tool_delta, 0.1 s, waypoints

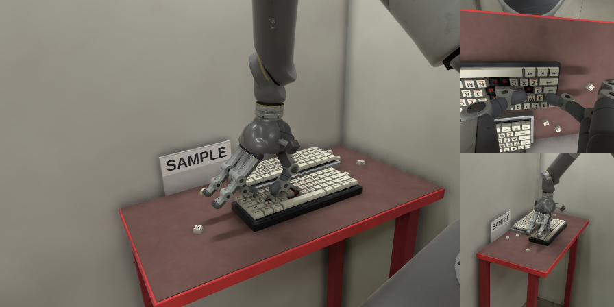R 42 390 703, -13 99 -5, -90 -14 -41, 33, tips 0 -31 162, 30 121 160, 0 25 160, -30 119 162. Camera 443, -3 38 92, 100 8 0

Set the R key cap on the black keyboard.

R494580503505496537496t500504496i500504496m500500500r500506494
